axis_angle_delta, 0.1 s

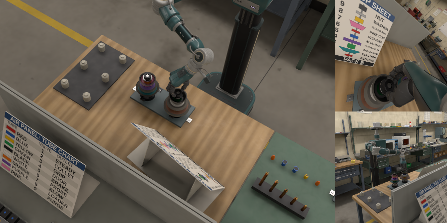R 613 -27 1029, 1 -1 -100, 81 -59 1, 22, tips 9 27 123, 24 66 125, 4 63 124, -10 41 58, -21 41 52. Base. Camera 1509 446 2506, -45 -26 -85, -55 83 4

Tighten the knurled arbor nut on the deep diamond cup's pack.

position: 0.0 0.1 0.1; rotation: 0.02 0.01 -1.00 3.5; gripper: 0.7; thumb: 1.5 3.5 -1.5; index: -0.3 -2.0 -0.7; middle: 0.1 -1.6 -0.7; ring: -0.1 0.0 -0.2; little: 0.0 0.1 -0.2
